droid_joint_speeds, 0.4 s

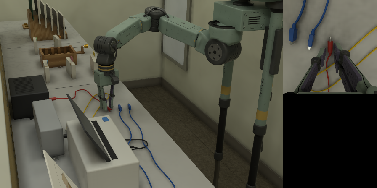R joints 66 102 -93 110 -80 83 -59, 685 -91 23, 0 0 -100, 98 21 0, 20. Torso joints 566. Base. Camera 1047 1262 666, -32 -86 -39, -94 35 1

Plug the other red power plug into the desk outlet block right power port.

[0.00, -0.01, -0.01, 0.00, -0.01, -0.01, 0.00, 0.83, 0.000, 0.000, 0.000, 0.000]
